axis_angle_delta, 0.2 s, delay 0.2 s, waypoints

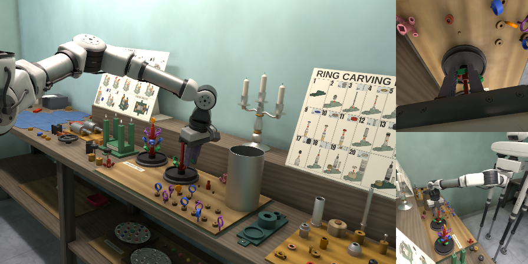R 791 -119 80, 3 20 -98, -100 10 -1, 23. Camera -34 -705 461, 80 54 -27, 58 -81 7

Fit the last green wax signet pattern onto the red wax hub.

position: 0.1 0.5 -0.5; rotation: -0.96 0.27 -0.10 0.6; gripper: 2.2
